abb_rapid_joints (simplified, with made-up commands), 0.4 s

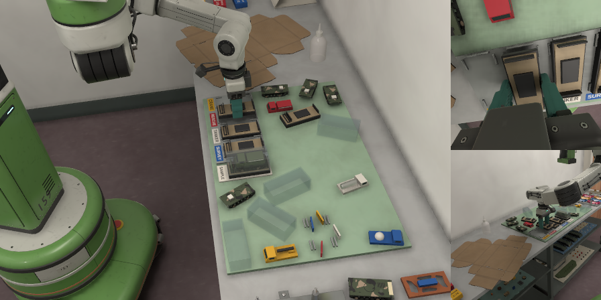R joints -115 83 109 118 -74 -77 -26, 519 285 48, 0 0 -100, 35 -94 0, 47. Torso joints 313. Base. Camera 802 -723 935, -22 67 -71, 97 24 -8
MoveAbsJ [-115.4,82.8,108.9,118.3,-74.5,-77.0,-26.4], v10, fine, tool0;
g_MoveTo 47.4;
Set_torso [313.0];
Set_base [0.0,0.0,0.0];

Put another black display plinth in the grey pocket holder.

MoveAbsJ [-115.1,82.1,109.8,117.7,-73.5,-76.4,-26.6], v30, fine, tool0;
g_MoveTo 38.2;
Set_base [-0.1,0.0,0.0];
